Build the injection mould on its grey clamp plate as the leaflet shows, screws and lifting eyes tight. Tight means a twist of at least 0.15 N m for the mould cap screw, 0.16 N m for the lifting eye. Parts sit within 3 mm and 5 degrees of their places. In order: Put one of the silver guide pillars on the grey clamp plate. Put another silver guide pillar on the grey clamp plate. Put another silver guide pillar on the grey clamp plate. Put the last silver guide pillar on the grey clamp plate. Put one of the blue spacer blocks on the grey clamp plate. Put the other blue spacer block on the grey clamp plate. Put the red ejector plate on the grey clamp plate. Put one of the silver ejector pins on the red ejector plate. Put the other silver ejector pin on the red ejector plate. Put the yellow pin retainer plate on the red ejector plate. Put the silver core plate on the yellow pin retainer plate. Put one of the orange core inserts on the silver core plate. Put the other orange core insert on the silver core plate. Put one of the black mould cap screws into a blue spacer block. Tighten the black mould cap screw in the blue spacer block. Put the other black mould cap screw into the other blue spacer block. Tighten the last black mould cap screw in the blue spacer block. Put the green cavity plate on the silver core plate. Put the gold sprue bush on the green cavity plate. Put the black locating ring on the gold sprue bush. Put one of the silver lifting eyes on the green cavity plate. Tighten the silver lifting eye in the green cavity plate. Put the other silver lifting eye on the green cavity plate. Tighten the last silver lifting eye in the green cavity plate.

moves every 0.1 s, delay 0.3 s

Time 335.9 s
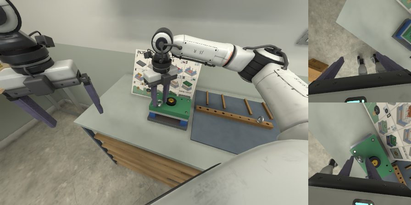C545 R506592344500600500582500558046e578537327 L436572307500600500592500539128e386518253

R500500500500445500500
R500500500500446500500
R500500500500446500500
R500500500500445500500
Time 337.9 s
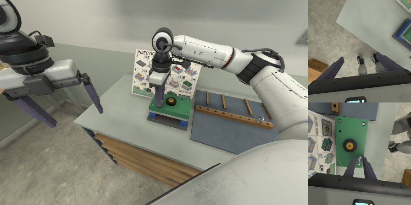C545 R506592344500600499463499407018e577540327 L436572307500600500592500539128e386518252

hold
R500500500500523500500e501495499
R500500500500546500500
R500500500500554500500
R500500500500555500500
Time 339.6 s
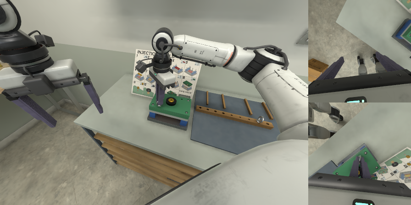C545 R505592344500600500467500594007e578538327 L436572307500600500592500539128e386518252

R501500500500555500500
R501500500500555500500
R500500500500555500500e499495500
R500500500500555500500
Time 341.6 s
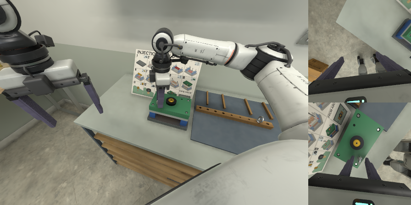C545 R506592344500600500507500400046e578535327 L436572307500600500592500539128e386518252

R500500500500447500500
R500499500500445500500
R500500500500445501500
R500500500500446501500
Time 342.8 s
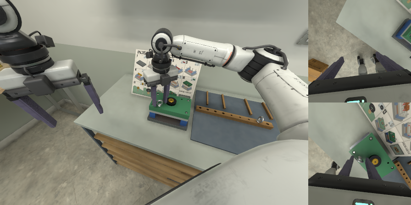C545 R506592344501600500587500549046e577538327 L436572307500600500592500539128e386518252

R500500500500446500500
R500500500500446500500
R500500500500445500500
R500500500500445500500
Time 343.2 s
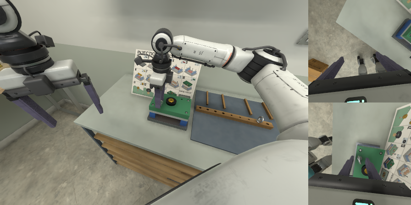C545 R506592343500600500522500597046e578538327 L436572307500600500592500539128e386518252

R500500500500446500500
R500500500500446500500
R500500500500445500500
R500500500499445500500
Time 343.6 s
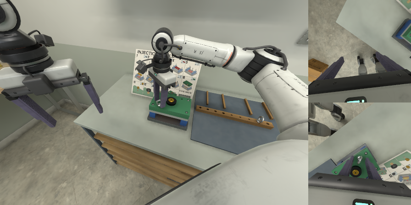C545 R506592344500600500443500582046e578538327 L436572307500600500592500539128e386518252

R500500500499446500500e500499500
R500500500500446500500
R500500500500445500500
R500501500500445500500
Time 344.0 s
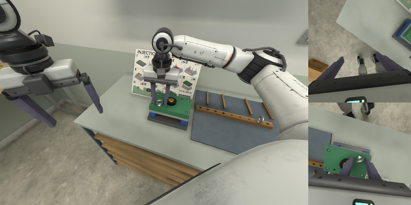C545 R506592344500600500401500513046e578539327 L436572307500600500592500539128e386518252

R500500500500446500500
R500500500500449500460
R500500500500468500460
R500500500500489500460
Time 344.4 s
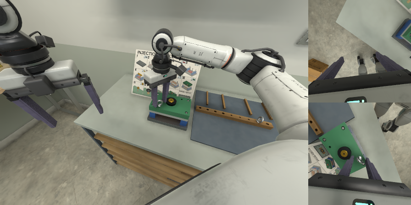C545 R506593344500600499417500444046e577540327 L436572307500600500592500539128e386518252

hold
R500500500500500500468
hold
hold
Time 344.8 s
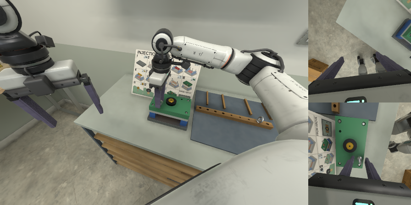C545 R506593344500600499463500407043e577540327 L436572307500600500592500539128e386518252

hold
R500500500500524500500
R500500500500547500500e502496499 Le500501500
R500500500500554500500
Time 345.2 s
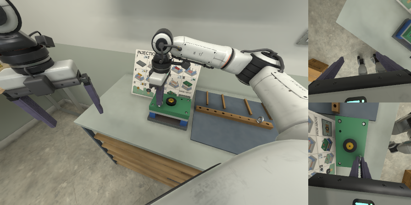C545 R506593344500600500463500407007e577540327 L436572307500600500592500539128e386518252

R500500500500554500500
R500500500500554500500
R500500500500555500500
R500500500500555500500
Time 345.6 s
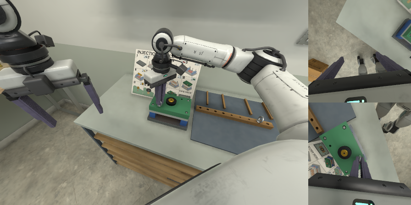C545 R506592344500600500420500441007e578539327 L436572307500600500592500539128e386518252

R500500500500555500500
R500500500500555500500
R500500500500554500500e499496500
R500500500500554499500
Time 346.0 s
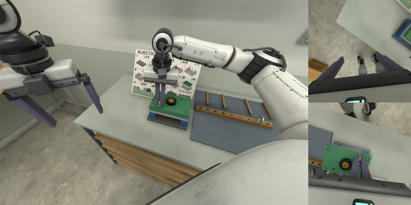C545 R506592344500600500404500529007e578539327 L436572307500600500592500539128e386518252

R500500500500555499500
R500500500500555500500
R500500500500555499500
R500500500500555499500
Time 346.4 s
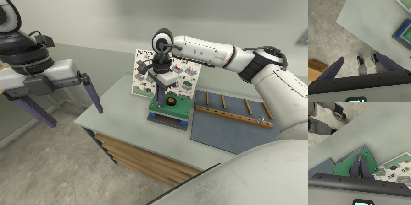C545 R505593344500600500457500590007e578538327 L436572307500600500592500539128e386518252

R500500500500554499500
R501500500500554499500e499495500
R501500500500555499500
R500500500500555499500
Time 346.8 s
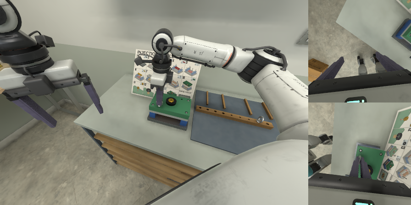C545 R505593344500600500538500592007e578538327 L436572307500600500592500539128e386518252

R500500500500555499500
R500500500500555499500
R500500500500555500500
R500500500500554500500
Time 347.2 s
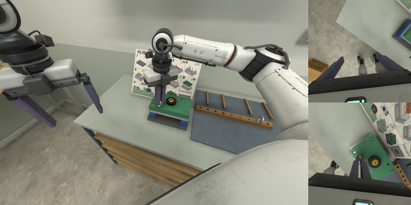C545 R505592344500600500594500534007e578537327 L436572307500600500592500539128e386518252

R500500500500554500500
R500500500500555500500
R500500500499555500500e499495500
R500500500500555500500
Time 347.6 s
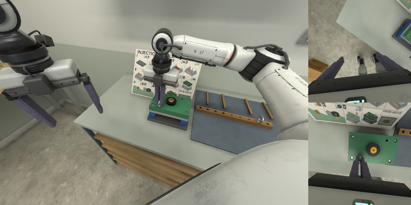C545 R506592344500600500588500453007e578537327 L436572307500600500592500539128e386518252

R500500500500551500539
R500500500499531500500
R500500500500511500500
hold
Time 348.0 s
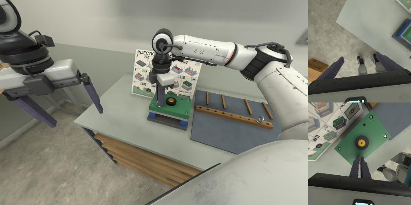C545 R506593344500600500525500403007e578536327 L436572307500600500592500539128e386518252

hold
hold
hold
hold
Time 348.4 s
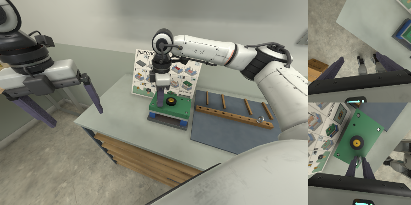C545 R506593344500600500507500400032e578536327 L436572307500600500592500539128e386518252

R500500500500496500500
R500500500500477500500
R500500500500456500500
R500500500500447500500
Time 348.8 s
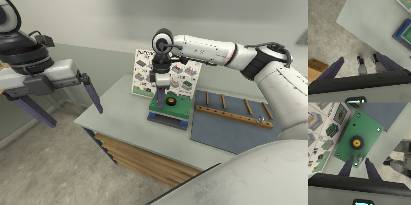C545 R506593344500600500508500400046e578536327 L436572307500600500592500539128e386518252

R500500500500446500500
R500500500500446500500
R500500500500445500500
R500500500500445500500
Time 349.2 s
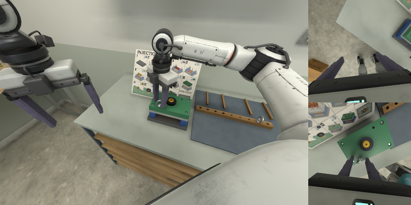C545 R506593344500600500566500425046e578537327 L436572307500600500592500539128e386518252

R500500500500445500500e499497500
R500500500500446500500
R500500500500446500500
R500500500500445500500
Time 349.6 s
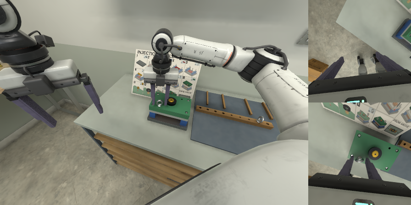C545 R506593344500600500600500499046e578538327 L436572307500600500592500539128e386518252

R500500500500445500500
R500500500500446500500
R500501500499446500500
R500500500499445500500
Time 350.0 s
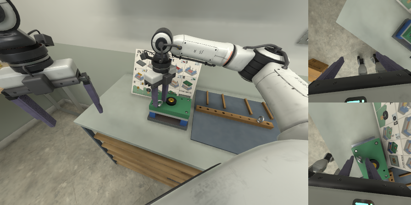C545 R506592344501600500575499566046e577537327 L436572307500600500592500539128e386518252

R500500500500445501500
R500500500500446501500e503497499
R500500500500446500500
R500500500500445500500
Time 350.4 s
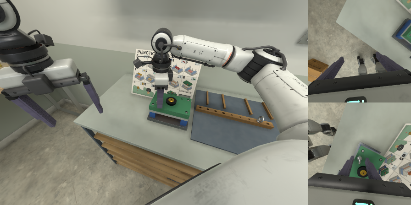C545 R505592344500600500491500600046e577538327 L436572307500600500592500539128e386518252

R500500500500445500500
R500500500500446500500
R500500500500446500500
R500500500500445500500
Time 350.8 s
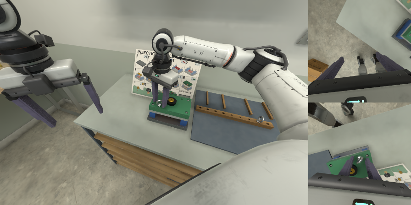C545 R506593344500600500421500561046e578538327 L436572307500600500592500539128e386518252

R500500500500445500500
R500500500500445500500
R500500500500446500500
R500500500500446500500e499498500
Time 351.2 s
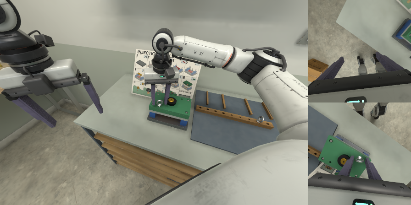C545 R506592344500600500402500482046e578539327 L436572307500600500592500539128e386518252

R500500500500449500460
R500500500500468500460
R500500500500489500460
hold
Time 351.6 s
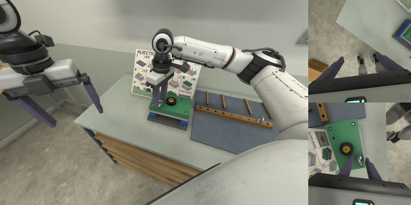C545 R506593344500600500446500416046e578540327 L436572307500600500592500539128e386518252

R500500500500500500460
R500500500500500500479
hold
hold
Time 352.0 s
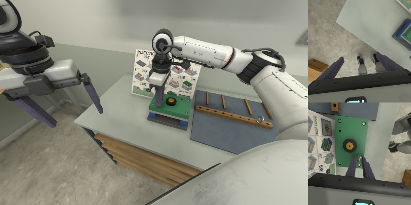C545 R505593344500600500463499407011e578539327 L436572307500600500592500539128e386518252

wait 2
R500500500500523500500
R500500500500545500500
R500500500500552500500
R500500500500553500500
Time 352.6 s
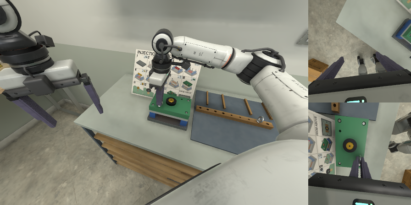C545 R505593344500600500463500407007e578539327 L436572307500600500592500539128e386518252

R500500500500553500500
R500500500500553500500e501496499
R500500500500553500500
R500500500500553500500
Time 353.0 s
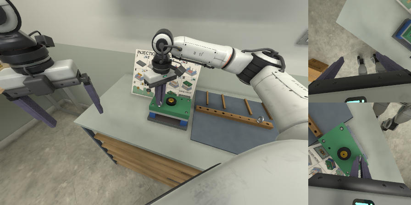C545 R505593344500600500410500456007e578540327 L436572307500600500592500539128e386518252

R500500500500553500500
R500500500500553500500
R500500500500553500500
R500500500500553500500
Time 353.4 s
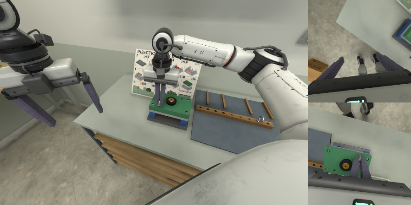C545 R506592344500600500406500535007e578538327 L436571307500600500592500539128e386518252

R500500500500553500500
R500500500500551500500
R500500500500539500500e500497500
R500500500500527500500
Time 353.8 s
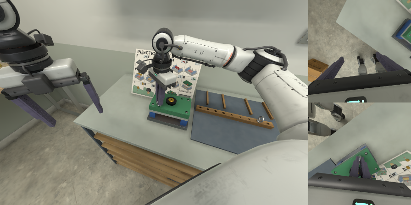C545 R506592344500600500460500592007e578538327 L436571307500600500592500539128e386518252

R500500500500521500500
R500500500500519500500
R500500500500512500500
hold
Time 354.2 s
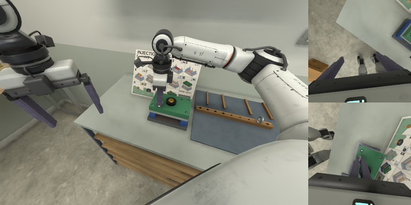C545 R506593344500600500519500598007e578538327 L436572307500600500592500539128e386518252

hold
R500500500500502500512
hold
hold
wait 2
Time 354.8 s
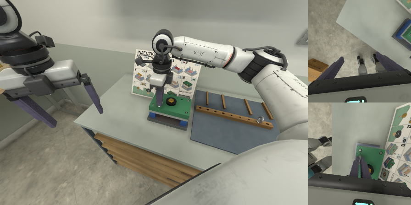C545 R506593344500600500534500594007e578538327 L436572307500600500592500539128e386518252

hold
hold
hold
R500494500
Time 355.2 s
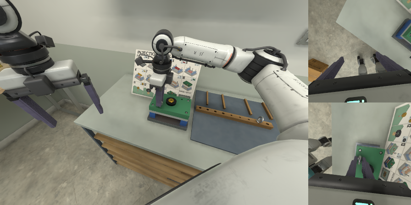C545 R506593344500600500536500593019e578538327 L436572307500600500592500539128e386518252

R500486500
R501477500500501500500
R505472499500502499505
R515477499500505499500e511482495
R526486498500509500500e525484490
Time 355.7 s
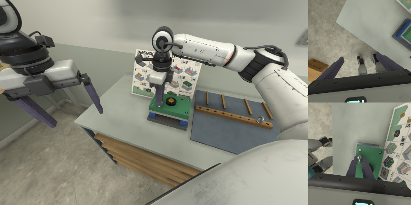C545 R506590344500600500536500593019e578537327 L436572307500600500592500539128e386518252

R539495497499513500500e537493485
R548500497499516500500e543503481
R552502496500517500500e544507477
R552502496500518500500e543505473
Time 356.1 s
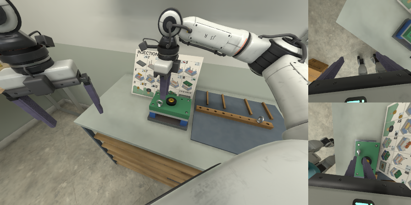C545 R510581343501600500541499591024e583530325 L436572307500600500592500539128e386518252

R552501496500518499500e540506471
R552501496499518499500
R553501496499517499500
R553501497500517500500
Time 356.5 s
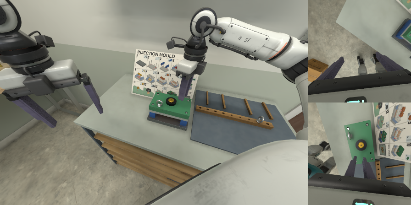C545 R534581341500600500565500576024e602532314 L436572307500600500592500539128e386518252

R552502496500518499500
R552502496500518499500
R552501497500517499500
R553502497500517499500
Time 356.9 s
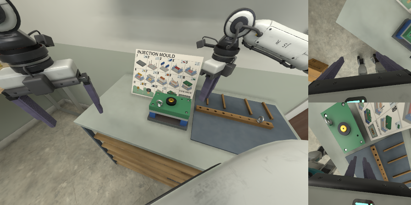C545 R557581339499600500583500556024e617536299 L436572307500600500592500539128e386518252

R552504496500518500500
R552506496500518500500
R551510497500517499500
R550513497500517499500
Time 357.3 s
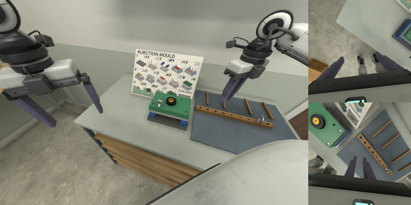C545 R578582338500600500594500535024e627539284 L436572307500600500592500539128e386518252

R549517496500517499500
R548520497500516499500e504504478
R547523497500516499500e502504481
R546523497500516500500e502502483
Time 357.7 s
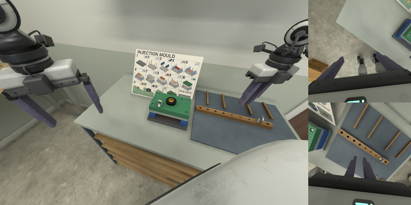C545 R603586336500600500600500505024e631540270 L436572307500600500592500539128e386518252

R543521497500514500500e501502488
R538519497500512499500
R527514499501509499500
R516508499501506499500
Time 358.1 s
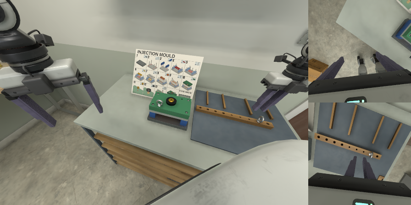C545 R624596334499600500598500480024e633542261 L436572307500600500592500539128e386518252

R507503499
R502501500
hold
hold
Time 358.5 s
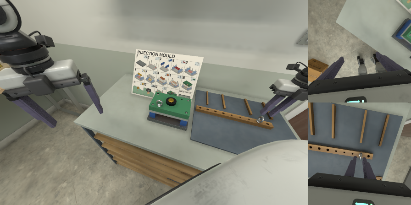C545 R637602333500600500594500466024e633542258 L436572307500600500592500539128e386518252

hold
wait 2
R500505500
R500512500
R500519500499499500500
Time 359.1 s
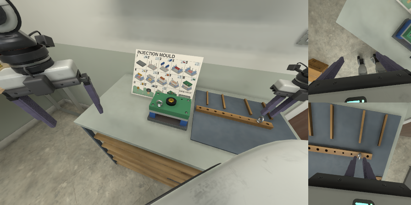C545 R637603333500600500594500465024e633542258 L436572307500600500592500539128e386518252

R500523500
R500520500
R500513500
R500506500
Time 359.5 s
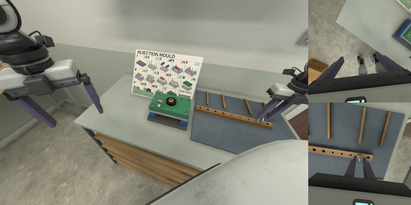C545 R637609333500600499594499466024e633542258 L436572307500600500592500539128e386518252

hold
hold
R500499500501500500476
hold
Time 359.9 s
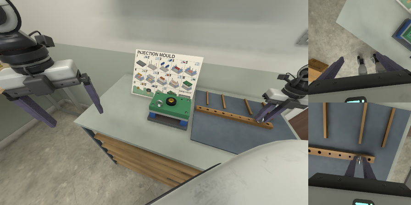C545 R637614333500600499594499466024e633542259 L436572307500600500592500539128e386518252

hold
hold
hold
hold
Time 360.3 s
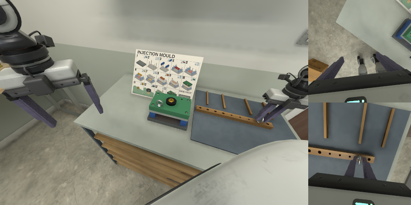C545 R637614333500600500594500466024e633542258 L436572307500600500592500539128e386518253

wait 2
R500494500
R499487500
R496480501499499500500e500502502
R490476502499496500500e499504504
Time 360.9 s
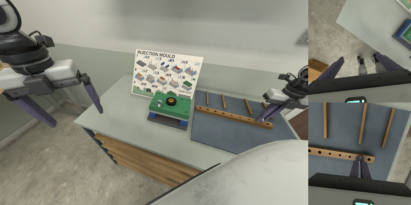C545 R637614333500600500594500466007e633542258 L436572307500600500592500539128e386518252

R477480505500489500500
R464487508500483500500
R454490509499479500500
R448488511500477501500
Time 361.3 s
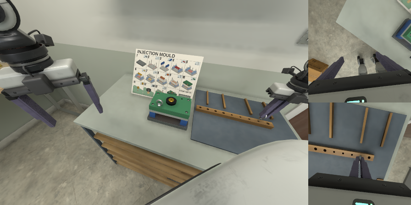C545 R635605333500600500595500469007e633543259 L436572307500600500592500539128e386518252

R446488512500477501500
R446488511500477501500
R446488511500476501500e492500531
R447488512500476500500
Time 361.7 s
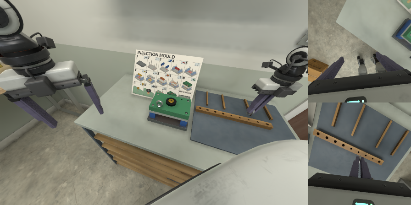C545 R616601338501600500600499499007e632542265 L436573307500600500592500539128e386518252

R447488511500476500500
R447488511500476501500
R447489511500476501500
R447489511500476500500
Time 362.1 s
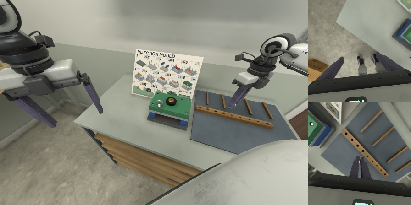C545 R593594343501600500594499535007e629540279 L436572307500600500592500539128e386518252

R449489511500477500500
R452490511500479501500e472490534
R453493510500480501500
R454497510500480501500
